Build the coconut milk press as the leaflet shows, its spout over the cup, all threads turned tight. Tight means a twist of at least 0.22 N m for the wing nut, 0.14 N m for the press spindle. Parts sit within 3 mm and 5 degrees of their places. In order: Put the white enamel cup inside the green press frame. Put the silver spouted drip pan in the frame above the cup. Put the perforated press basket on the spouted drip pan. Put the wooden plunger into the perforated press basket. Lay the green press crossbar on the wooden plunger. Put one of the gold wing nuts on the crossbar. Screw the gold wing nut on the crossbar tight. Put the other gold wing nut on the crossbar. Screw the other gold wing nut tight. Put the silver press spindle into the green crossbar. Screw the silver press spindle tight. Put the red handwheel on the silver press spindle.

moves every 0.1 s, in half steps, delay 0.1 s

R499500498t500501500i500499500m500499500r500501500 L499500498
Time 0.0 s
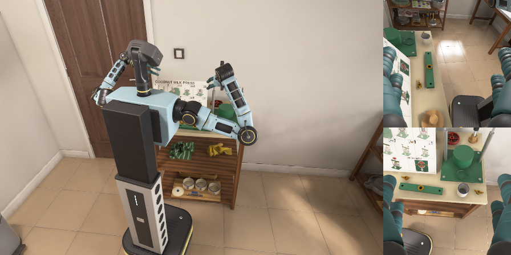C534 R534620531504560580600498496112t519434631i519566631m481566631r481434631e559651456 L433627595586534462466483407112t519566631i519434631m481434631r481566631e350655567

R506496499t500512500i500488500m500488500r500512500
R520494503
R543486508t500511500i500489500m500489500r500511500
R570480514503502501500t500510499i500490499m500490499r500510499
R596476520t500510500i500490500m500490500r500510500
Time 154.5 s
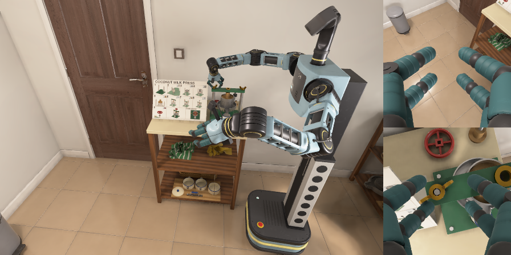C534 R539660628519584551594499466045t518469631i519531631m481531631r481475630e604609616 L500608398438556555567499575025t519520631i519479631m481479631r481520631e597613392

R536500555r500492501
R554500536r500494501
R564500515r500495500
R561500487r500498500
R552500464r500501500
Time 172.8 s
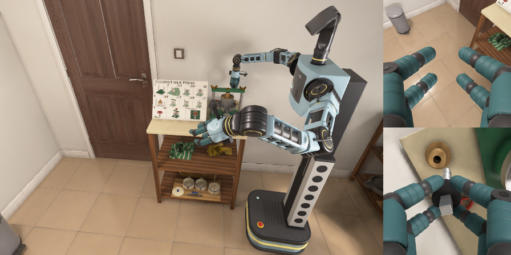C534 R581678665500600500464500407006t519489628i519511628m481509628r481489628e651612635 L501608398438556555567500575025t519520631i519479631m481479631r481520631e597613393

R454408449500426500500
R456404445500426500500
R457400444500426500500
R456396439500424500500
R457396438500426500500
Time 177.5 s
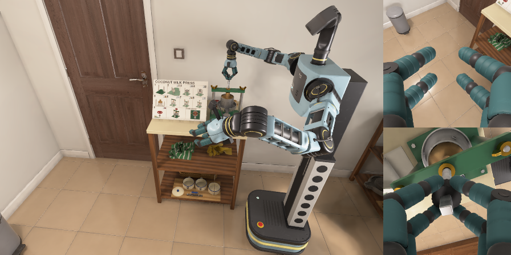C534 R563647625500600500579500439005t519489628i519511628m481509628r481490628e636613633 L501608398438556555567500575025t519520631i519479631m481479631r481520631e597613393

R500504500500630500500
R500504500500632497500
R499504501499632499500
R499504501500632500500
R499504501500632500500
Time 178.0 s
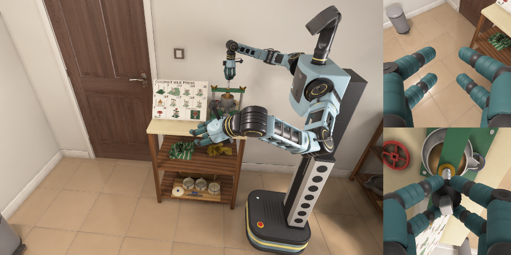C534 R563647625501600500499500400005t519489628i519511628m481509628r481490628e635614633 L501608398438556555567500575025t519520631i519479631m481479631r481520631e597613393

R499504501500632500500
R499504501500630500500t499513494m500479488r500522488
R500504503500614500500t499507497i500485493m500487493r500514493
R500504503500592500500t499496501i500501500m500502500r500499500
R500504503500560500500t499489503i500511503m500513503r500488503
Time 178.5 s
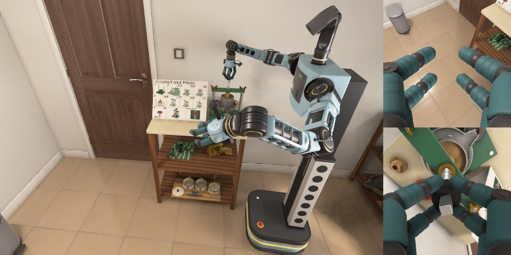C534 R563647626500600500422500437006t519488628i519511628m481509628r481489628e635615632 L501608398438556555567500575025t519520631i519479631m481479631r481520631e597613393

Rt499488503i500514503m500515503r500487503
Rt499488503i500515504m500516504r500486504
Ri500508502m500508502r500492502
Rt500499501i500502501m500502501r500498501
Rt500502500i500499500m500499500r500501500
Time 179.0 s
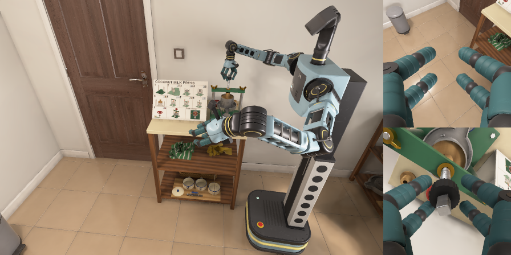C534 R562648626501600500411500454035t518474632i519525632m481525631r481475632e635615632 L500608398438556555567500575025t519520631i519479631m481479631r481520631e597613392

hold
R503500500500496500500
R503500500500476500500
R503498500500448500500
R503496500500414500500
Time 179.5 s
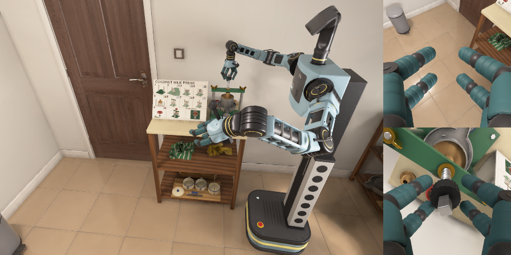C534 R562648626501600500415500448032t518476631i519524631m481524631r481476631e635615633 L501608398438556555567500575025t519520631i519479631m481479631r481520631e597613393

R506496500499386501500
R506496500499370501500
R506496500499364501500
R503498500500362500500
R503498500500360500500
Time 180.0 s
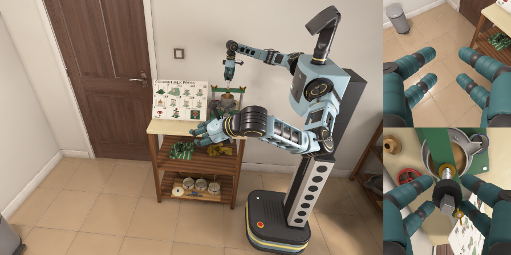C534 R563647626500600499482500402032t518476631i519524631m481524631r481476631e636614633 L501608398438556555567500575025t519520631i519479631m481479631r481520631e597613392

R503500500500360500500
R503500500499360501500
R503500500499360501500
R503498500499360501500
R503498500500360503500
